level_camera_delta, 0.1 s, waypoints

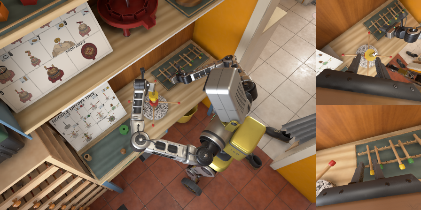R 61 1379 926, -50 64 58, 76 0 65, 26. L -83 1141 683, 11 88 47, 98 -1 -21, 42. Base. Camera 1471, -2 90 44, 100 2 0

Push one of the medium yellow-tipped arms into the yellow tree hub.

R500500500 L506501506482440497500 B500500500
